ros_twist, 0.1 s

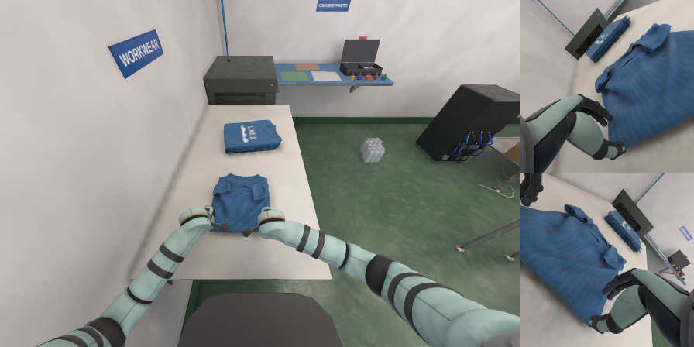R 414 -22 61, 0 -1 -100, 100 1 0, 38, tips 13 14 104, 18 65 105, 3 65 105. L 419 189 62, 0 0 -100, -98 -19 0, 38, tips 13 -14 104, 18 -65 106, 3 -65 105. Base. Head 0 45. Camera 89 1 689, 69 0 -73, 0 -100 0

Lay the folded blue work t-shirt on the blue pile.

right_twist: {linear: {x: 0.010, y: -0.005, z: -0.054}, angular: {x: 0.00, y: 0.00, z: 0.00}}
right_gripper: {position: 0.038}
right_thumb: {thumb_x: 0.000, thumb_y: 0.000, thumb_z: 0.000}
right_index: {index_x: 0.000, index_y: 0.000, index_z: 0.000}
right_middle: {middle_x: 0.000, middle_y: 0.000, middle_z: 0.000}
left_twist: {linear: {x: 0.013, y: 0.001, z: -0.054}, angular: {x: 0.01, y: 0.01, z: -0.04}}
left_gripper: {position: 0.038}
left_thumb: {thumb_x: 0.000, thumb_y: 0.000, thumb_z: 0.000}
left_index: {index_x: 0.000, index_y: 0.000, index_z: 0.000}
left_middle: {middle_x: 0.000, middle_y: 0.000, middle_z: 0.000}
cmd_vel: {linear: {x: 0.000, y: 0.000}, angular: {z: 0.00}}
head: {pan: 0.00, tilt: 0.00}
